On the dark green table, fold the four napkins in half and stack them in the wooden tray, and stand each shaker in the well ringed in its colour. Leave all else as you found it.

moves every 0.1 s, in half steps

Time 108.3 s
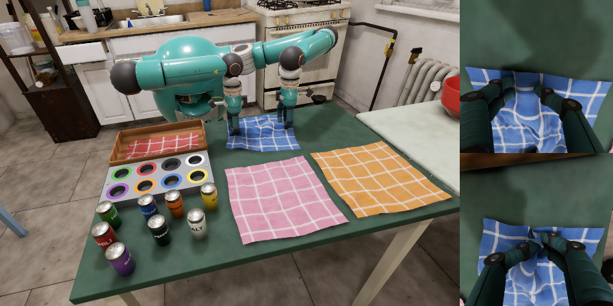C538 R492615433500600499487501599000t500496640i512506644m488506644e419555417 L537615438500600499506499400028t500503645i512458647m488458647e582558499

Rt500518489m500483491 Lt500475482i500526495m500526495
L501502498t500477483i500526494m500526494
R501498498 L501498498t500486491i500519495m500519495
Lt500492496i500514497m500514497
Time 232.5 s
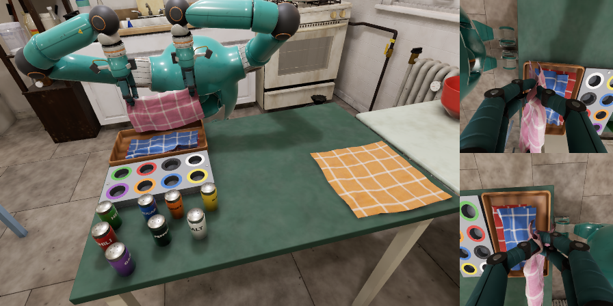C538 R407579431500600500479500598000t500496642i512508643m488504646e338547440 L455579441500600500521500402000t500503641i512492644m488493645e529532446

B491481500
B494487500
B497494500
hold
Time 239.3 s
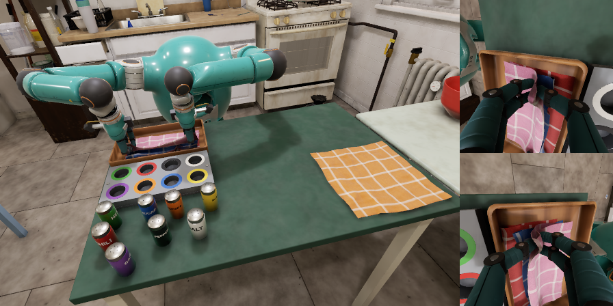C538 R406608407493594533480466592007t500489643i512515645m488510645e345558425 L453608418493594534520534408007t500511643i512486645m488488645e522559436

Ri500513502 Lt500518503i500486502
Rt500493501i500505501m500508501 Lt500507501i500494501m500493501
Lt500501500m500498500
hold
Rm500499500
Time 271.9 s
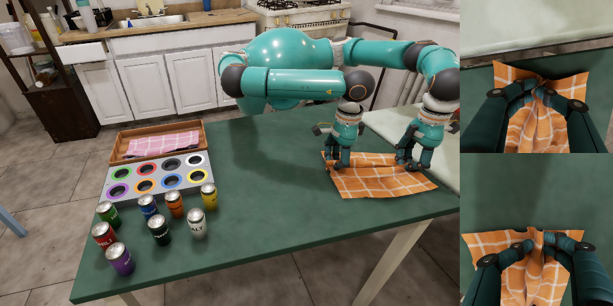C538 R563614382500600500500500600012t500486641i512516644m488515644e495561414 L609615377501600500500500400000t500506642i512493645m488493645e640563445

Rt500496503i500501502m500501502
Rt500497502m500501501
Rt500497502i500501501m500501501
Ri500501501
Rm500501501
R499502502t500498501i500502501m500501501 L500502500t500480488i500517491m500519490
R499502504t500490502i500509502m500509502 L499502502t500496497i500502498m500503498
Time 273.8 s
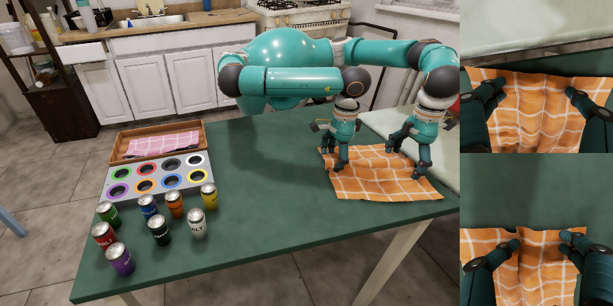C538 R563614386500600500500500600061t500465645i512544647m488542647e493561414 L609615381501600500500500400092t500554645i512445646m488445646e644562447

R499502504t500522494i500475496m500478496 L498500506t500468496i500525500m500524500
R501500504t500510499m500486498 L498502506t500472495i500523498m500522499
R500500506t500476506i500514503m500514503 L499502504t500487497i500515498m500514498
R500500506t500464507i500528504m500527504 L501502504t500489498i500516497m500516497
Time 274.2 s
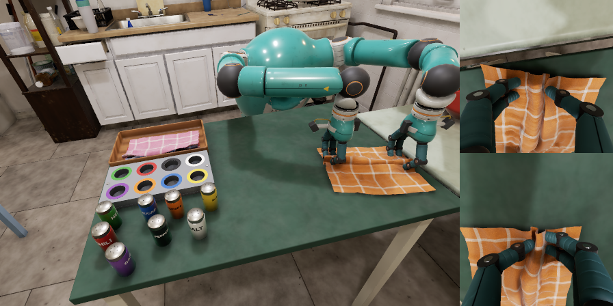C538 R562614387500600500500500600012t500489640i512517643m488518643e492561414 L609615382501600500500500400039t500523642i512468646m488466647e645562447

R500500506t500466504i500528502m500527502 L500502506t500496501i500509499m500510499
R499502508i500521500m500519500 L500500506t500499501
Ri500515499m500513499 L498498506t500514504i500492502m500493502
R498502506i500511499m500509499 L498500506t500522503i500483502m500484502
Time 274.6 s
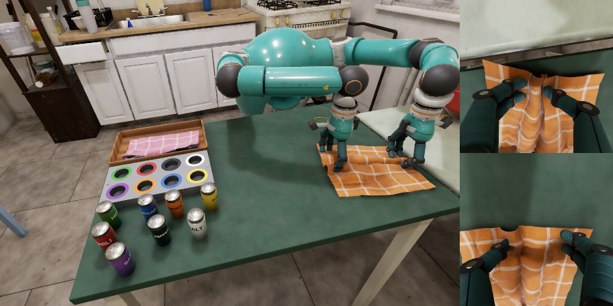C538 R562614389500600500500500600077t500452646i512546646m488546647e492560414 L608615383501600500500500400025t500519643i512478645m488477645e646562448

R500502506i500508500m500505500 L500500506t500527502i500476502m500476501
Ri500505500m500499500 L500502506t500527500i500473500m500469499
R499500502t500501500i500499500m500496500 L497502508t500517500i500475499m500472498
Ri500497500m500495500 L497502508i500480498m500482498
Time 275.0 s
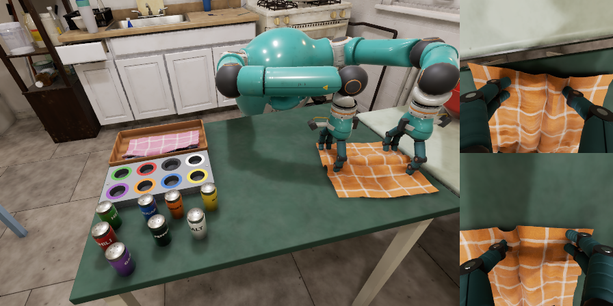C538 R562614390500600500500500600085t500450645i512554646m488551646e491560414 L608615385501600500500500400088t500553646i512450647m488446646e647562449

Ri500496500 L500502506t500502500i500486498m500499500
Ri500496501 L500500506i500499500m500506501
L500500506i500506501
Ri500497500 L500500506t500499500i500508501m500504501
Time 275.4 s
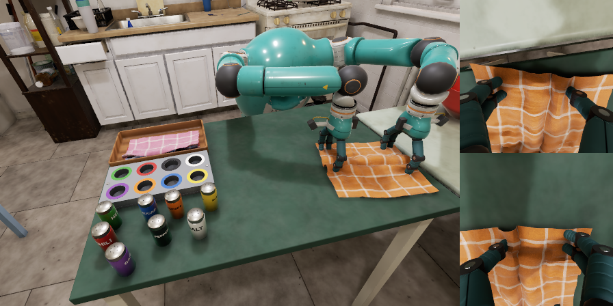C538 R562614390500600500500500600082t500451645i512551647m488548646e491560414 L608615386501600500500500400095t500555646i512441646m488445646e648562449

L499500504
Ri500496500 L499500502
Lm500501500
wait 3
R500492500 L500492500
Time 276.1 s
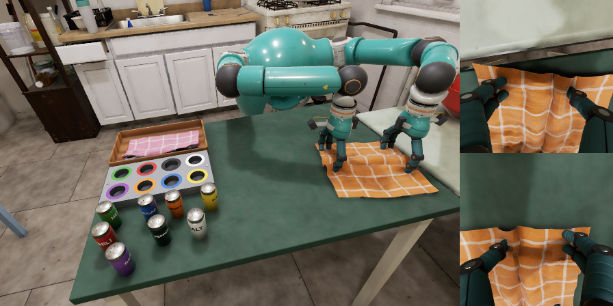C538 R562614390500600500500500600080t500451645i512548646m488548646e491560414 L608615387501600500500500400090t500554646i512446646m488447647e648562450

R500484500 L500484500
R501480498i500499500 L500480500
R499484497t500503500i500496500m500495500 L501484498t500497500i500505500m500504500
R501492498t500511500i500488500m500487500 L501490498t500489500i500513500m500512500
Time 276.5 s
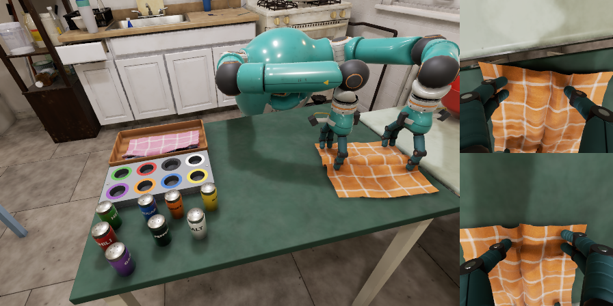C538 R562611389500600500500500600078t500451645i512546647m488547646e492559414 L608611387501600500500500400089t500553646i512447646m488448647e648560450

R501496498t500511500i500488500m500487500 Li500513500m500512500
R501498498t500509500i500488500m500488500 Lt500492500i500513500m500512500
R499500497t500511500i500488500m500488500 L501500498t500495500i500512500m500512500
R499500497500502500500t500512500i500489500m500490500 L501500496500502500500t500496500i500512500m500512500
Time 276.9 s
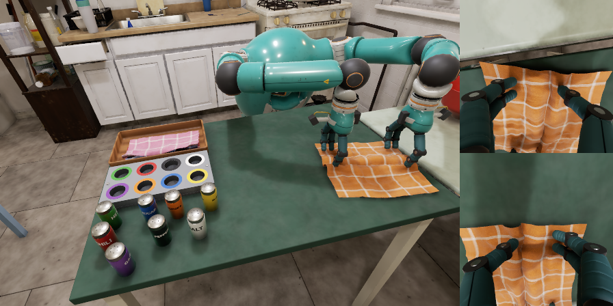C538 R562610389500600500500500600054t500462646i512533647m488533646e492559414 L608611387501600500500500400065t500543646i512461646m488461647e648560450

R499500496t500510500i500495500m500495500 Lt500494500i500511500m500512500
R501500496500502500500i500496500m500496500 L501500498500502500500t500489500i500505500m500505500
R501500496t500504499i500496499m500497500 L501500498t500488500i500504500m500504500
R499500496500502500500t500510497i500490498m500491498 L501498496500502500500t500497499i500503499m500503499
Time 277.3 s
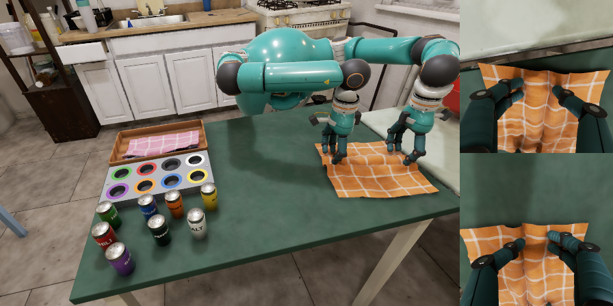C538 R562610388500600500502500600034t500474645i512525646m488525646e492559414 L608611386501600500499500400043t500532646i512472646m488472647e647560449

R499500496t500501500i500500501m500499500 Lt500488497i500512498m500512498
R499500496500502500500t500498501i500503501m500502501 L501500498500502500500t500496499i500502500m500502500
Ri500504501 L501500496t500486497i500508498m500508498
R499498497500502500500 L501500496500502500500t500502501i500495501m500495501
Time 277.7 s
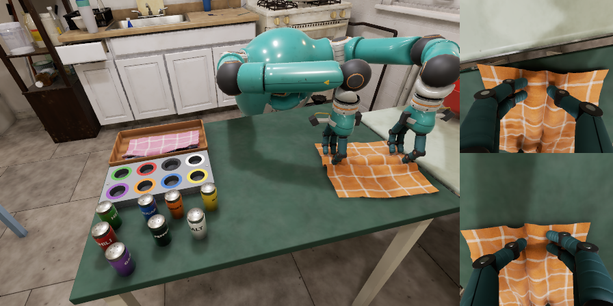C538 R562610387500600500503500600030t500476645i512523647m488523646e492559414 L608610385501600500497500400030t500525644i512478646m488478646e647560449

R499498496
R501500496500502500500 L501500498500502500500t500506502
R501500498
R499500497500502500500 L501500498
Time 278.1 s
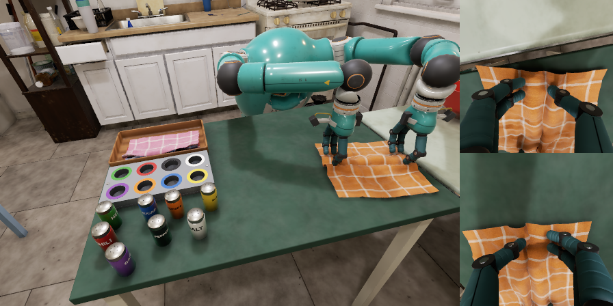C538 R562610387500600500504500600032t500475646i512524647m488525647e493559414 L609610385501600500496500400035t500527645i512474646m488474646e646560449

hold
hold
hold
R500502500 L500502500
R500506500 L500504500
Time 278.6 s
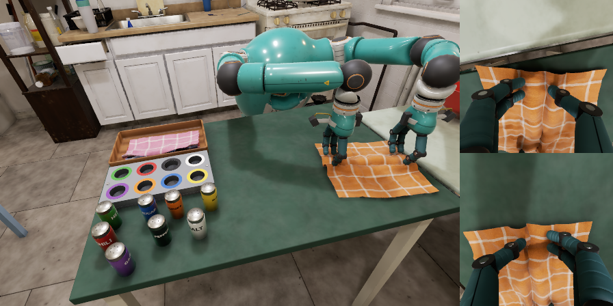C538 R562610386500600500505500600032t500475646i512524647m488525647e493559414 L609611385501600500496500400036t500527645i512474646m488474646e646560449

R500508500 L500508500
R500510500 L500510500
R500510500e500496500 L500512500
R500510500 L500512500
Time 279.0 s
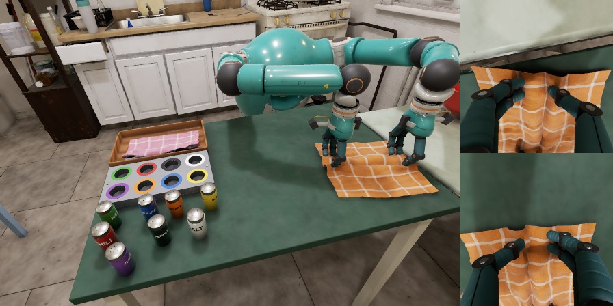C538 R562612386500600500505500600032t500475646i512524647m488525647e492559414 L609613385501600500496500400036t500527645i512474646m488474646e647561449

R500510500 L502510501
R500512500 L502510501
R500510500 L500510500
R500506500 L500506500
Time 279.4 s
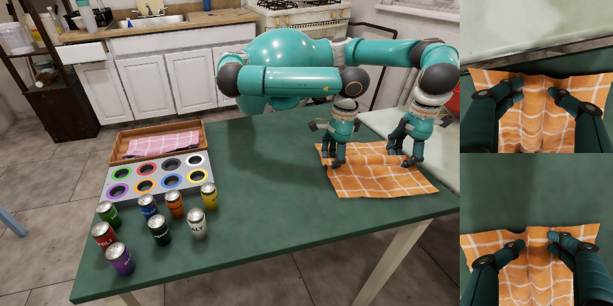C538 R562614386500600500505500600032t500475646i512524647m488524647e492560414 L609615385501600500496500400036t500527645i512474646m488474646e647563449

hold
Rm500499500 Lt500497500i500502500m500502500
R501504498t500508498i500494499m500494499 L499504497t500489497i500507498m500508498
R499504496t500516495i500488497m500488497 L500504494t500478492i500516495m500516495
R500504494t500525489i500480493m500480493 L500504494t500470486i500524492m500524491
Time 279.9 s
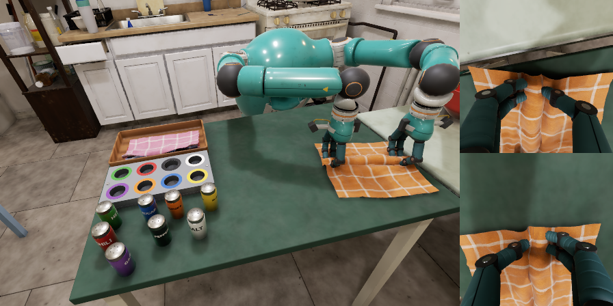C538 R562614386500600500505500600021t500482644i512520646m488520646e492560414 L609615384500600500496500400018t500516642i512481644m488481645e647563448

R500504494t500526487i500476491m500478491 L500502494t500477489i500520493m500521493
R499502496t500518491m500483493 L499498496t500486494i500514495m500515495
R499500496t500510496i500489496m500489496 L500498494t500490497i500511497m500511497
R500500494t500505500i500494499m500491498 L500500494
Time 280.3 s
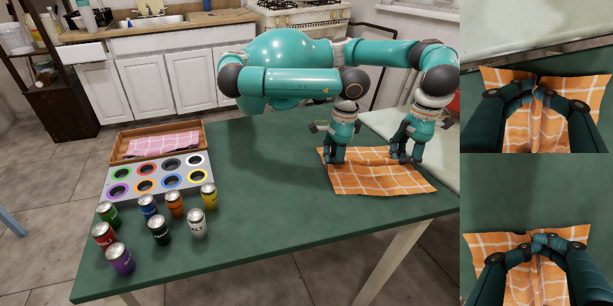C538 R562614385500600500505500600000t500500637i512503640m488507642e493561414 L609615383500600500496500400000t500504639i512491643m488491643e646563448

R500502494t500507499i500494499m500490497 L500502494t500488494i500514495m500514495
R499502496t500511495i500490496m500486494 L500502494t500485492i500516493m500516493
R499504496t500513493i500488495m500484493 L500502494t500484491i500517492m500517492
R500504494t500513492i500487494m500482492 L500502494t500483491m500517492
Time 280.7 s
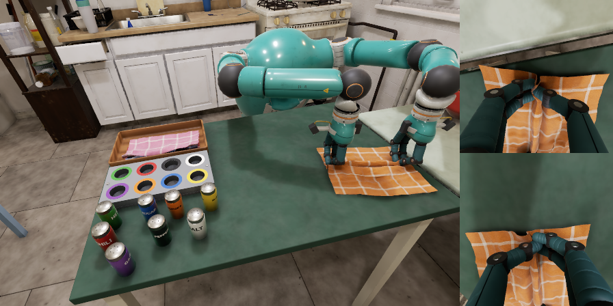C538 R562614384500600500505500600000t500501638i512502642m488506644e493561414 L608615382500600500496500400000t500504640i512492644m488492644e644563447

R500504494t500514492 L500502494i500517492m500518492
R498506493i500487494m500482491 L500502494
R498506493t500515491i500486493m500482490 L500502494t500483490i500518492
Rm500481490 Lm500519491
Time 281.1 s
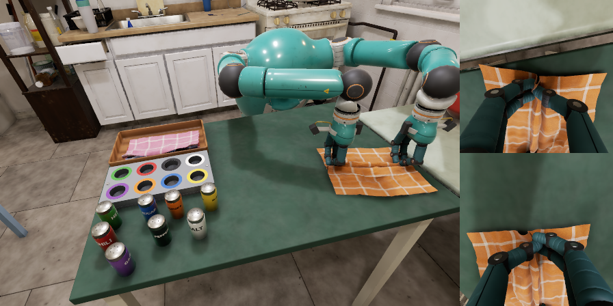C538 R562614383500600500505500600000t500501639i512502642m488506645e494561414 L608615381500600500496500400000t500503640i512492644m488492644e643563446

Rt500516490i500485493 L501504496t500482489i500519491
hold
Lm500519490
Rm500480489
Ri500484492
R499506496t500517489
R499500496
R499492497t500516489i500485492
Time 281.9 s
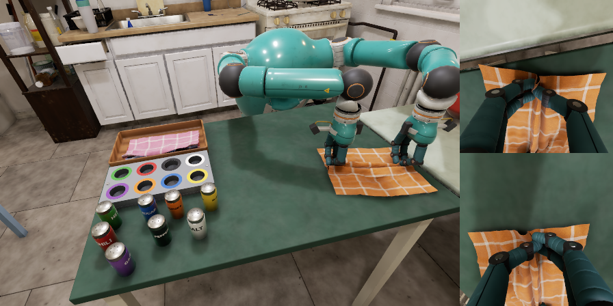C538 R562614383500600500505500600000t500501640i512501643m488506645e494561414 L608615381501600500496500400000t500503640i512492644m488492645e643563446

R499488497t500506495i500494496m500490494
R498484499t500487503i500513502m500508500
R500486500t500472505i500520503m500521501
R500488500t500471506i500527504m500522503
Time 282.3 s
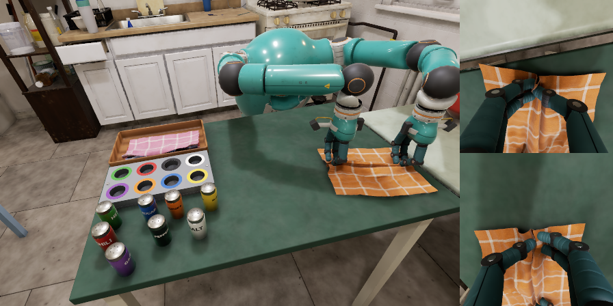C538 R562610383500600500505500600014t500484644i512514645m488517645e494559414 L608615381501600500496500400000t500503640i512492645m488492645e643563446

Ri500519502m500517502
Rt500492501m500508501
Rm500503500
Ri500501500
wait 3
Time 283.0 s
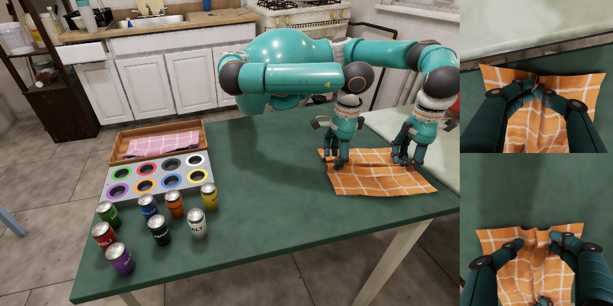C538 R562610383500600500505500600040t500471646i512528646m488528647e494559414 L608615381501600500496500400000t500503640i512492645m488492645e643563446

R504500499t500498500i500502500m500502500
R507500498
R509498499
R509500499
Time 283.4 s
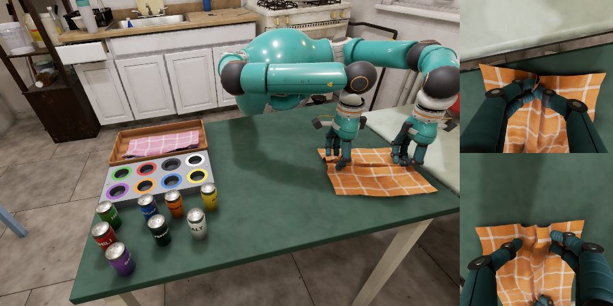C538 R563610383500600500505500600043t500469646i512530646m488530647e495559414 L608615381501600500496500400000t500503640i512492645m488492645e643563446

R511500497
R511500497
R509504497
R508508496
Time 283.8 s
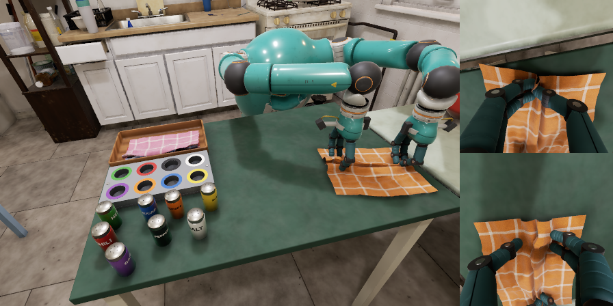C538 R565610382500600500505500600044t500469646i512530646m488530647e498559414 L608615381501600500496500400000t500503640i512492645m488492645e643563446

R507510498
R504512499
R503512499
R500510500
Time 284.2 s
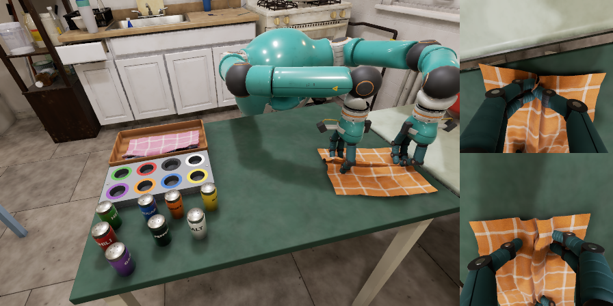C538 R566612382500600500505500600044t500469646i512530646m488530647e499561414 L608615381501600500496500400000t500503640i512492645m488492645e643563446

R500508500
R501508498
hold
hold
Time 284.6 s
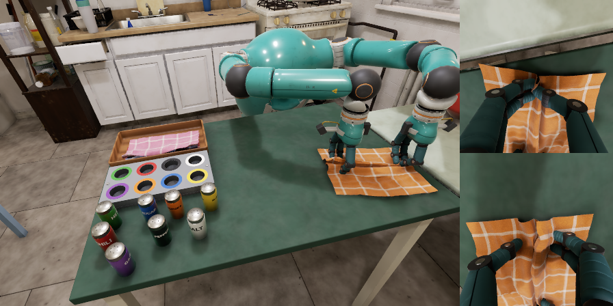C538 R566614382500600500505500600044t500469646i512530646m488530647e498561414 L608615381501600500496500400000t500503640i512492645m488492645e643563446

Rt500505500i500496500m500496500
Rm500495500
R500500500t500505500i500495500m500495500
Rt500505500i500496500m500495500
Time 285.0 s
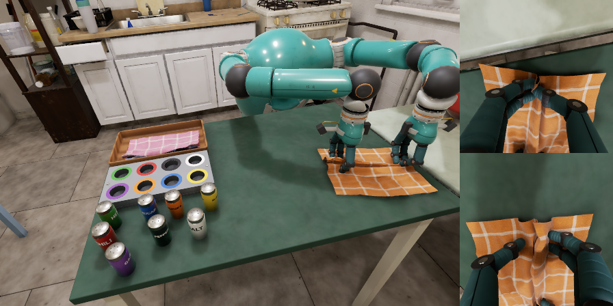C538 R566614382500600500505500600034t500474646i512526646m488525647e498561414 L608615381501600500496500400000t500503640i512492645m488492645e643563446

Rt500505500i500496500m500495500
Rt500505500i500496500m500495500
Rt500505500i500496500m500495500
Rt500505500i500496500m500495500
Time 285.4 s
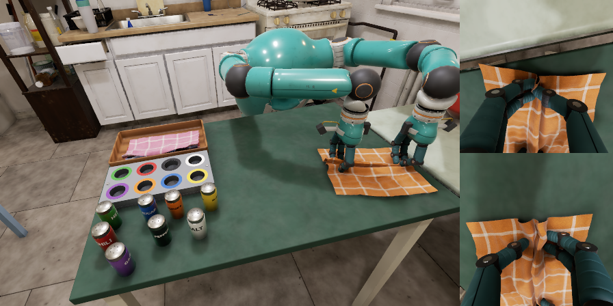C538 R566614382500600500505500600023t500480646i512521646m488519647e498561414 L608615381501600500496500400000t500503640i512492645m488492645e643563446

Rt500505500i500496500m500495500
Rt500505500i500496500m500495500
Rt500505500i500496500m500495500
Rt500505500i500496500m500495500
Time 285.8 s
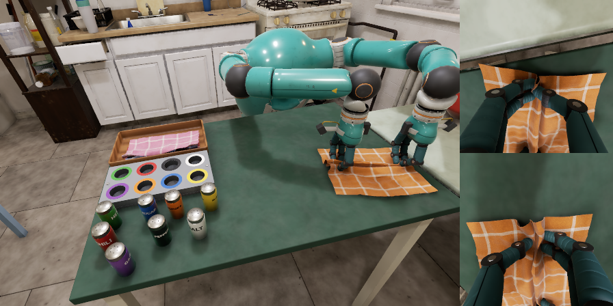C538 R566614382500600500505500600012t500486646i512516646m488514647e498561414 L608615381501600500496500400000t500503640i512492645m488492645e643563446

Rt500505500i500496500m500495500
Rt500505500i500496500m500495500
Rt500505500i500496500m500495500
Rt500505500i500496500m500494500
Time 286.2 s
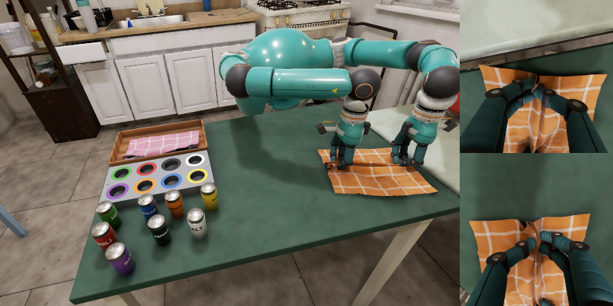C538 R566614382500600500505500600001t500492646i512512646m488509647e498561414 L608615381501600500496500400000t500503640i512492645m488492645e643563446

Rt500506500i500495500m500494500
Rt500506499i500495500m500494499
Ri500495500m500493499
Rt500502499i500495500m500496499
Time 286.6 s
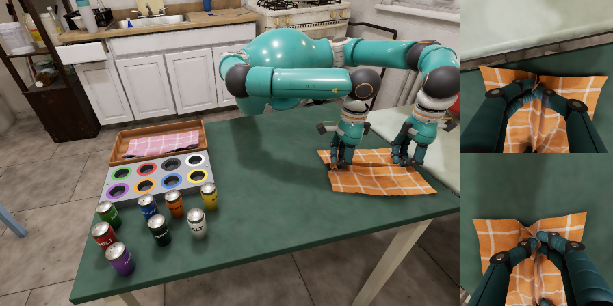C538 R566614382500600500505500600000t500494647i512508647m488507648e498561414 L608615381501600500496500400000t500503640i512492645m488492645e643563446

Ri500494500
Ri500494499m500497498
Rt500504498i500497499m500495498
Rt500516493i500489495m500487494
Rt500526485i500481490m500478489
Rt500533478i500475485m500472484
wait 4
R500496500 L501498498
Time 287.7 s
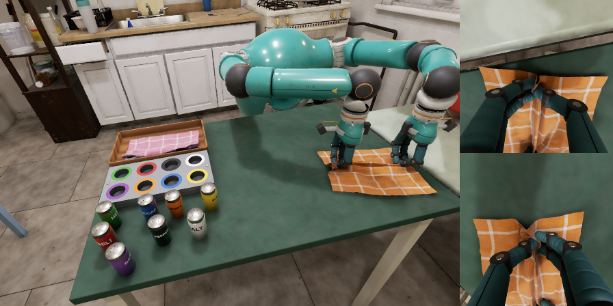C538 R566614382500600500505500600000t500495646i512505647m488505648e498561414 L608615381501600500496500400000t500503640i512492645m488492645e643563446

R501492498 L501492498
R501486498499498502500 L500486500
R502484501 L499482502499500502500
R502482501500498500500 L499478502
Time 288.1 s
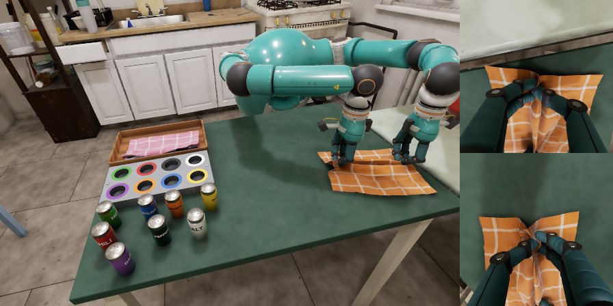C538 R566611382500600500504500600000t500495646i512505647m488505648e499560414 L608613380500600500496500400000t500503640i512493644m488492645e643562446

R500480500500498500500e501482503 L499476502
R500476500 L497472501500498500500
R500472500500498500500 L499470502
R500470500500496500500 L499468502500498500500
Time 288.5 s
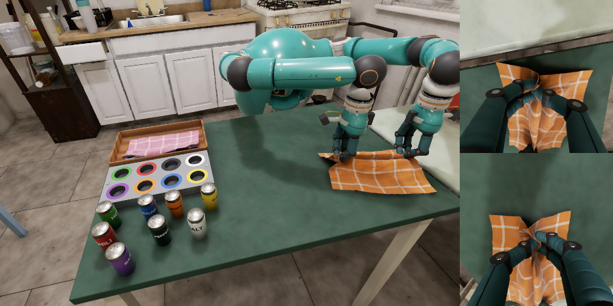C538 R566606382500600500503500600000t500495646i512505647m488505648e500557415 L608606381500600500497500400000t500503640i512493644m488492644e642559447

R500466500 L499466504
R499462502500498500500 L498464506500496500500
R499464502500496500500 L499464508
R499466502500496500500 L499464508500496500500
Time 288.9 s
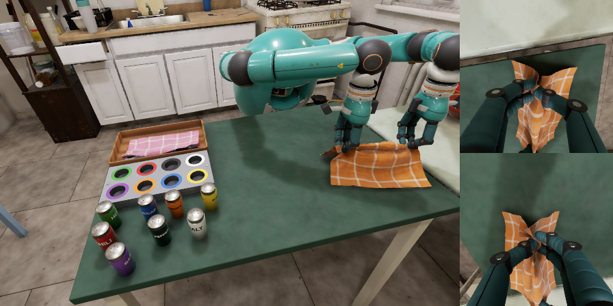C538 R566598382500600500500500600000t500495646i512505647m488505648e501553416 L608599382500600500499500400000t500503640i512493644m488492644e642556447

R499466504500494500500 L499468510500494500500
R498468506500492500500 L496470513500492500500
R496470507500492500500 L494470517500492500500
R493472508500492500500 L494472519500492500500
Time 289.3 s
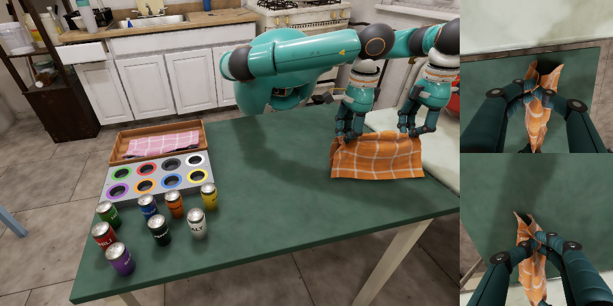C538 R566592383500600500496500600000t500495646i512505647m488505648e501550417 L607592384500600500504500400000t500503640i512493644m488492644e642552449

R492472510500492500500 L491472520500492500500
R492476510500494500500e494482506 L491474522500494500500e507480511
R492478510500494500500 L492478523500494500500
R494480511500494500500 L493482521500494500500
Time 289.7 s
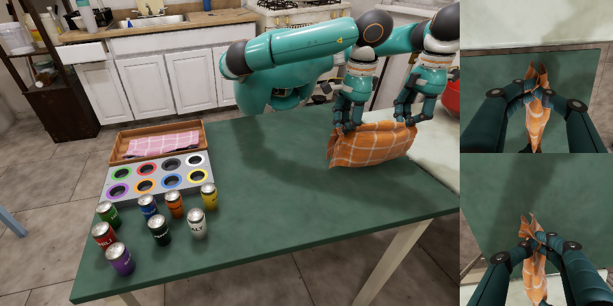C538 R564586385500600500490500600000t500495646i512505647m488505648e499547418 L606587389500600499509499400000t500503640i512493644m488492644e644548451

R494484511500494500500 L494484519502494501500
R495486509500496500500 L495486515502496501500
R494488506500496500500 L494488513500496500500
R497494503
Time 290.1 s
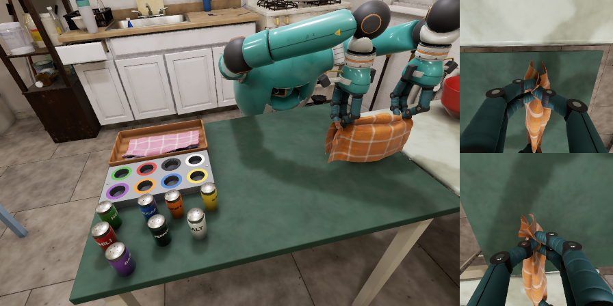C538 R563582388500600499486501599000t500495646i512505647m488505648e498546418 L604583393500600500514500401000t500503640i512493644m488492644e645547453

hold
L500500500
hold
hold
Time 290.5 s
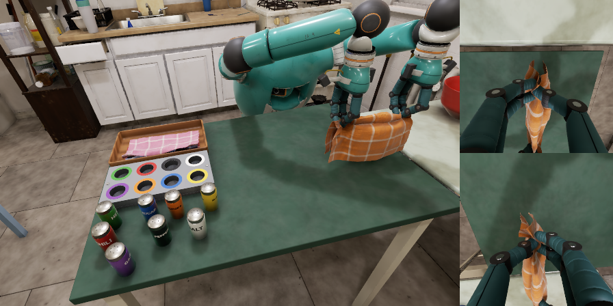C538 R563582388500600499486501599000t500495646i512505647m488505648e498546418 L604583394500600500514500401000t500503640i512493644m488492644e645547453

hold
hold
hold
hold
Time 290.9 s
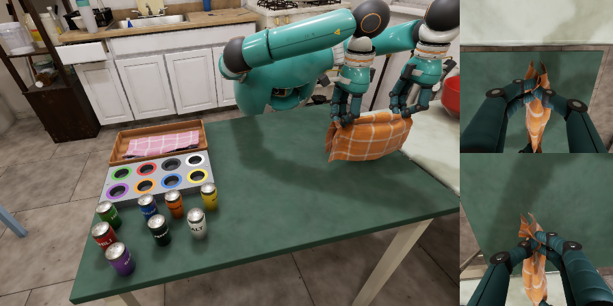C538 R563582388500600500486500599000t500495646i512505647m488505648e498546418 L604583394500600500514500401000t500503640i512493644m488492644e645547453

hold
hold
hold
hold
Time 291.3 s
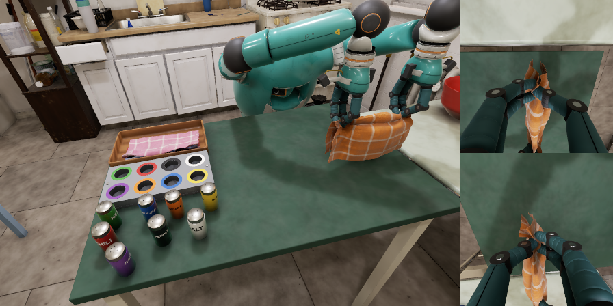C538 R563582388500600500486500599000t500495646i512505647m488505648e498546418 L604583394500600500514500401000t500503640i512493644m488492644e645547453

hold
hold
R492498510 L494500511
R487498519 L489498522
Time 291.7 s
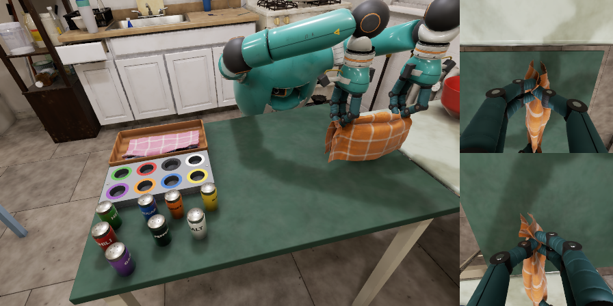C538 R562582389500600499486500599000t500495646i512505647m488505648e497546418 L604583395500600500514500401000t500503640i512493644m488492644e645547453

R483496526500498500500 L484496529500498500500
R480496529502496501500 L481496532500496500500
R476496534502496501500 L477496537
R473494537 L474494540500498500500
